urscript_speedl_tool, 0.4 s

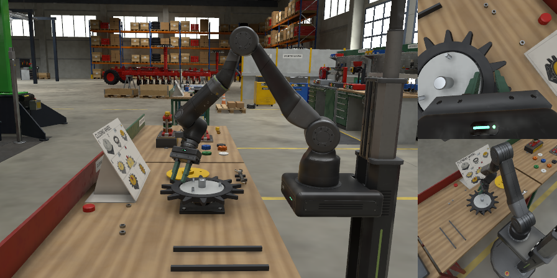R -110 417 1326, -27 82 -50, -90 -3 43, 34. Base. Camera 510, 0 19 98, 100 -1 0

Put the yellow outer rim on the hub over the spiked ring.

speedl(in_tool([0.012, 0.020, -0.093, -0.01, 0.00, 0.02]), a=5)
rq_move(85)
set_base([0.000, 0.000, 0.000])
